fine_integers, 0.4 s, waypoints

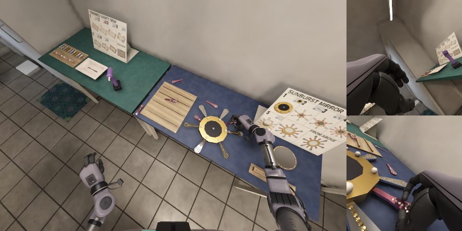R 521 -433 2, 30 24 -92, 90 24 36, 10, tips 16 28 110, 22 60 109, 5 45 63, -12 43 56, -28 40 51. L 261 400 144, 63 44 -64, -53 -37 -77, 34, tips 15 -22 125, 23 -72 125, 5 -72 125, -11 -40 66, -27 -38 59. Base. Head 0 66. Camera 220 0 786, 41 0 -91, 0 -100 0
52106,-43344,184,17809,23952,5755,957,1594,2792,10955,2204,5977,10931,500,4522,6279,-1177,4287,5596,-2778,4037,5116,26081,40011,14356,-20557,10687,-4968,3448,1500,-2218,12465,2271,-7182,12548,500,-7150,12519,-1127,-3966,6576,-2707,-3767,5900,0,0,0,9,11501

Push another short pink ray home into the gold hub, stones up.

52111,-43152,198,17777,23983,5762,0,1857,4624,10260,2103,4164,9603,500,4524,6271,-1175,4290,5589,-2757,4044,5109,26089,40002,14357,-20558,10686,-4969,3453,1510,-2167,12467,2305,-7182,12547,500,-7154,12515,-1135,-3965,6585,-2744,-3803,5844,8,23,0,5,11501
